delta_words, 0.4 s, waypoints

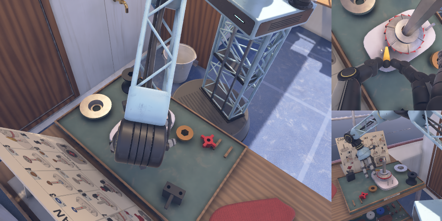R -50 610 351, -11 86 50, 96 -5 29, 14, tips 0 -20 176, 30 113 166, 0 17 178, -30 112 167. Camera 699, 5 79 61, 100 -7 0

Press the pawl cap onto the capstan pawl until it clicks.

R up 4 close 14t500505498i500492505m500494498r500494504
